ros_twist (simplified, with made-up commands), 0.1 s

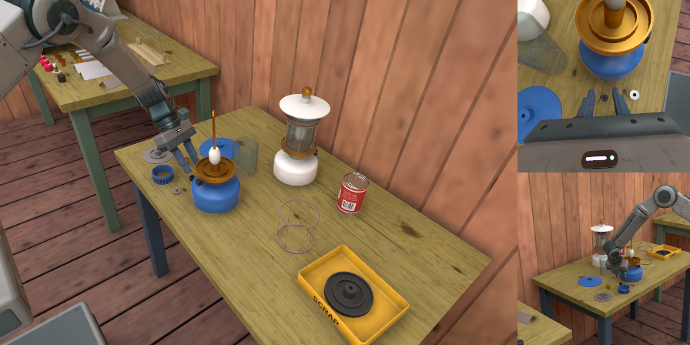R 623 104 54, 17 -52 -84, -94 -33 1, 31. Base. Camera 257 -586 661, 52 58 -63, 77 -64 5

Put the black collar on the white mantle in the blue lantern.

twist: {linear: {x: 0.002, y: -0.006, z: -0.043}, angular: {x: 0.00, y: 0.00, z: 0.00}}
gripper: {position: 0.031}
cmd_vel: {linear: {x: 0.000, y: 0.000}, angular: {z: 0.00}}
